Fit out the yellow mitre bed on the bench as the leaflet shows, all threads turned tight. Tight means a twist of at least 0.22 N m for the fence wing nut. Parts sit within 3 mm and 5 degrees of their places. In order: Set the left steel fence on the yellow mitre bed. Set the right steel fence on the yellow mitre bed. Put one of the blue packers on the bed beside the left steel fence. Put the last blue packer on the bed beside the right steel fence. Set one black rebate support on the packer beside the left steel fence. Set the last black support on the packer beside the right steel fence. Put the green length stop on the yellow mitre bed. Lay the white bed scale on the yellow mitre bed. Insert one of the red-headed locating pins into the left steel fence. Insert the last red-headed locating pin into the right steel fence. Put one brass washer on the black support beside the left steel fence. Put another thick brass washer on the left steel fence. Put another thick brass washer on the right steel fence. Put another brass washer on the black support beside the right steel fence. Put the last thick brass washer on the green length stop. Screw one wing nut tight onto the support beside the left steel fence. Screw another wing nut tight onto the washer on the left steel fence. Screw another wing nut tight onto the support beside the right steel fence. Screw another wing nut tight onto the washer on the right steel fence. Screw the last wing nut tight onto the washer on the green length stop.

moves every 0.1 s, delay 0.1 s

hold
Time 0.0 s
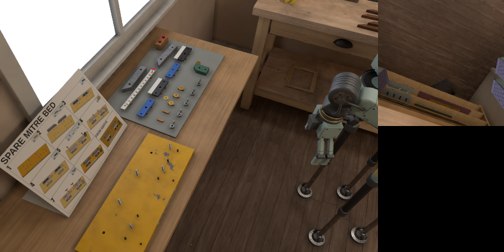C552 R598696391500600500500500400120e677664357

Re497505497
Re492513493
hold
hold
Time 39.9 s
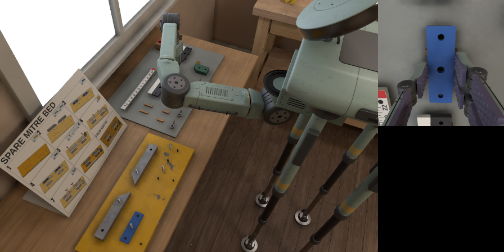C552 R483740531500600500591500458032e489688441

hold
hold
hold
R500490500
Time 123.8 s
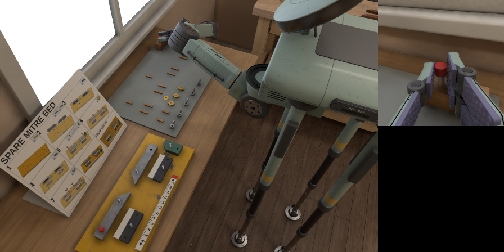C552 R469731576403523508508501600015e496676498

hold
hold
hold
hold
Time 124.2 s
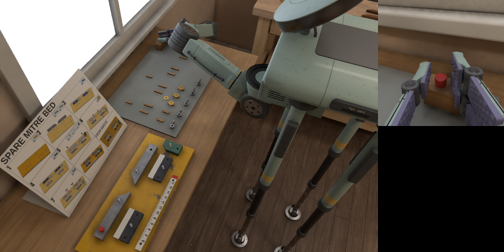C552 R469731576403523508508501600029e496676498

hold
R501490500
R503480500500500499500
R506479500500500495500
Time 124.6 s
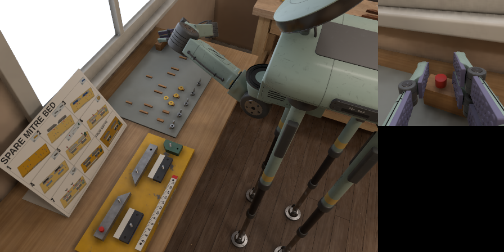C552 R469730576403522508508501600030e496675498

R507484499499500489500
R507489499499500485500
R507493500499500483500
R507494500498500482500
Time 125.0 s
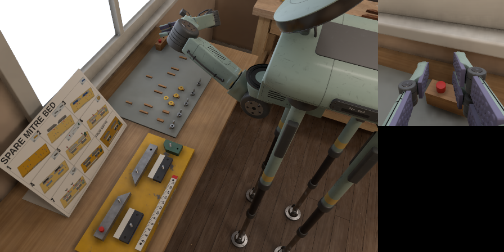C552 R472722576407536508509501600030e495669493

R507495499498500482500
R507496499499499482500
R507497499499499481500
R508498500499500481500
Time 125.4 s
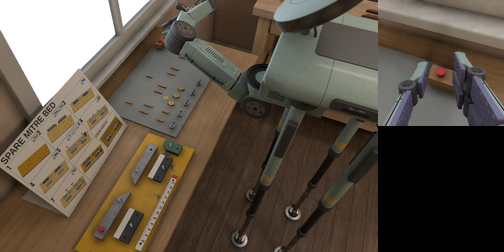C552 R475720576421561506508501600030e493668489

R508498500499500482500
R508498499498500482500
R508498499498500482500
R508497499499500481500
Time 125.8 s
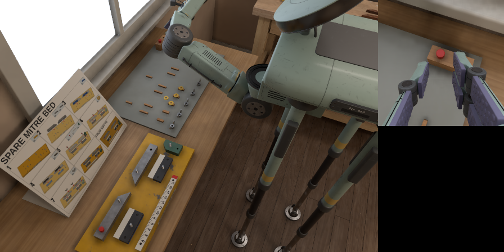C552 R479719576441580504508501600030e490670486

R508497499499500481500
R509498499498500481500
R510498500498500482500
R510497500499499482500
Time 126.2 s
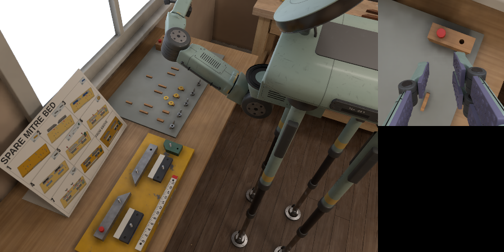C552 R483718575466594502509501600030e489673485

R510496499499499482500
R510497499499500483500
R510497499499500486500
R506498500499500492500
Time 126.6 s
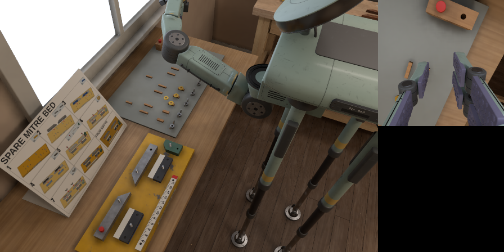C552 R487716575493600500508500600030e488677487

hold
hold
hold
R494495500500502500500
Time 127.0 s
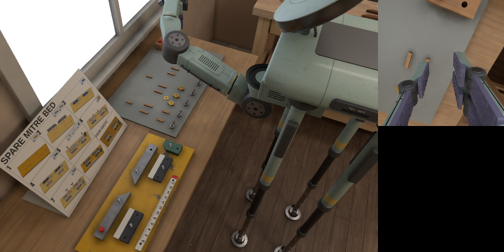C552 R489716575500600500508500600030e489678488

R487490500500506500500
R483491501500518500500
R480496502500530500500
R479498502500537500500
